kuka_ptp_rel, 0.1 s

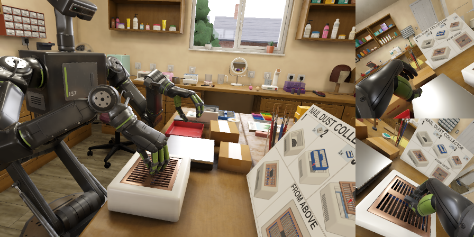R joints 54 37 -40 99 -128 77 -155, 570 -158 86, 3 14 -99, 94 32 8, 7, tips 15 35 123, 21 57 126, 2 57 126, -12 49 122, -28 51 109. L joints 37 16 -27 124 -1 -92 42, 542 129 154, 49 -10 -87, -87 -16 -47, 36, tips 15 -21 124, 21 -72 125, 4 -72 125, -12 -73 122, -27 -75 109. Torso joints 265. Base. Camera 874 -617 394, -44 85 -30, 88 48 6

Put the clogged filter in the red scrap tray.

R: PTP_REL {A1 0.30, A2 -0.08, A3 -0.02, A4 -0.08, A5 0.12, A6 0.23, A7 0.04}
R: GRIP(0.0)
L: PTP_REL {A1 0.01, A2 0.00, A3 0.01, A4 -0.11, A5 0.02, A6 0.07, A7 0.00}
L: GRIP(36.1)
